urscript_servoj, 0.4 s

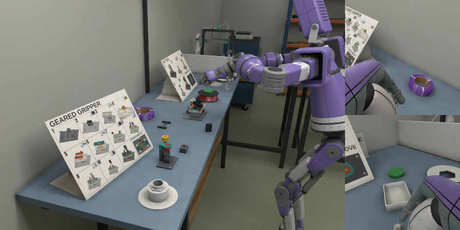R joints 90 50 -83 88 -142 44 -74, 656 -220 66, 34 48 -81, 82 -58 0, 9, tips 15 29 125, 15 64 125, 7 43 74, -10 40 66. L joints 101 87 -78 131 38 -75 136, 498 372 227, 66 -24 -71, -35 -94 0, 16, tips 14 -25 124, 15 -69 125, 6 -44 74, -10 -40 66. Torso joints 474. Base. Camera -275 1618 657, 57 -72 -39, -78 -62 0
servoj([1.5722, 0.8800, -1.4490, 1.5398, -2.4789, 0.7720, -1.2988]) # right
rq_move(231) # right
set_thumb([0.015, 0.029, 0.125]) # right
set_index([0.015, 0.064, 0.125]) # right
set_middle([0.007, 0.043, 0.074]) # right
set_ring([-0.010, 0.040, 0.066]) # right
servoj([1.7702, 1.5178, -1.3660, 2.2810, 0.6571, -1.3134, 2.3659]) # left
rq_move(212) # left
set_thumb([0.014, -0.025, 0.124]) # left
set_index([0.015, -0.069, 0.125]) # left
set_middle([0.006, -0.044, 0.074]) # left
set_ring([-0.010, -0.040, 0.066]) # left
set_torso([0.474])
set_base([0.000, 0.000, 0.0000])

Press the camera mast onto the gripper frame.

servoj([1.5721, 0.8782, -1.4487, 1.5370, -2.4776, 0.7714, -1.3000]) # right
rq_move(243) # right
set_thumb([0.015, 0.034, 0.124]) # right
set_index([0.016, 0.061, 0.125]) # right
rq_move(213) # left
set_thumb([0.015, -0.025, 0.124]) # left
set_index([0.015, -0.068, 0.125]) # left
set_base([0.000, 0.000, 0.0001])
